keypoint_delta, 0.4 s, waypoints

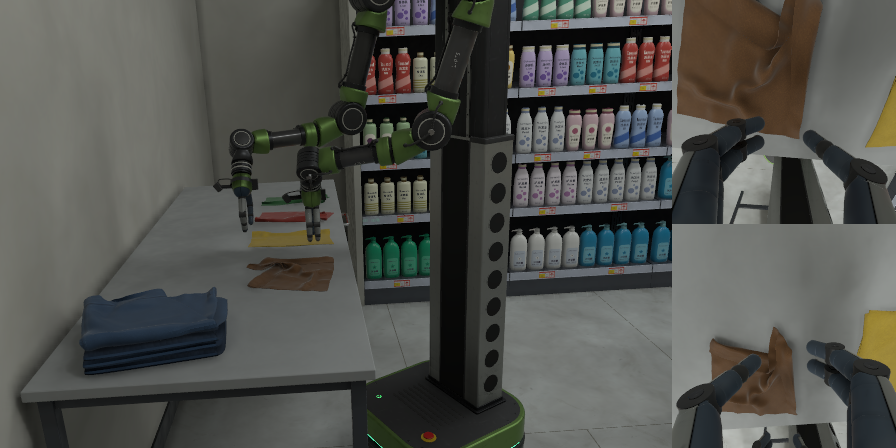R -290 513 1695, 0 100 0, -5 0 100, 49, tips 0 -34 146, 12 32 146, -12 32 147. L -89 548 1683, 0 100 0, -6 0 100, 41, tips 0 29 145, 12 -29 146, -12 -29 146. Base. Camera 1452, -1 30 95, 100 4 0

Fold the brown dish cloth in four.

R490507491497500500499500500t500500500i500500500m500500500 L480529475500500494500500503t500500500i500502500m500501501 B500500500
